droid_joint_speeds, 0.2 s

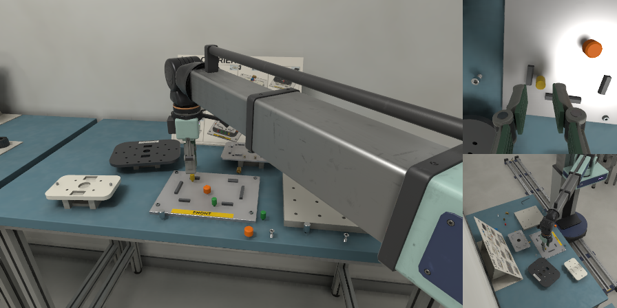R joints 51 91 198 183 0 -91 118, 575 -656 910, 0 0 -100, -18 98 0, 27. Torso joints 630. Base. Camera 385 -22 1279, 12 -88 -46, -99 -14 0

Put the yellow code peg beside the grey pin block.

[0.00, -0.08, -0.002, -0.002, 0.00, 0.08, 0.00, 0.72, 0.000, 0.000, 0.000, 0.00]
